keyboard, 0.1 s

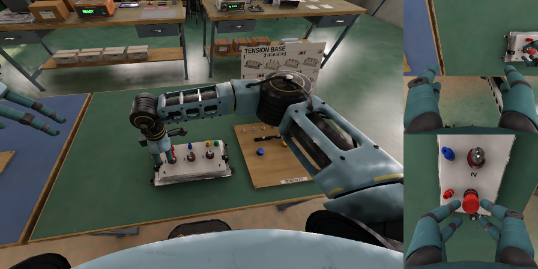R -131 474 246, 0 100 0, 28 0 -96, 32, tips 18 -24 131, 19 24 131, -19 23 131, -19 -23 131. L -399 259 202, 0 100 0, 99 0 13, 112, tips 19 66 131, 19 -66 131, -19 -66 131, -19 66 131. Base. Camera 569, 0 82 58, 100 0 0

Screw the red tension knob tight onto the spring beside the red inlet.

R> d3 s3 q12
